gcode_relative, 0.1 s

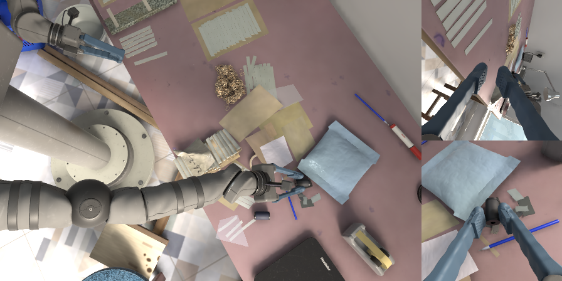R 845 -3 785, 77 22 -60, 28 -96 0, 21. L 238 261 810, 91 4 -41, 41 2 91, 15. Camera 615 -126 1750, -4 19 -98, 98 21 0

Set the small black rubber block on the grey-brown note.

T1 G91 G1 X-2.3 Y0.3 Z-0.1 A0.0 B0.0 C0.0 S11.2
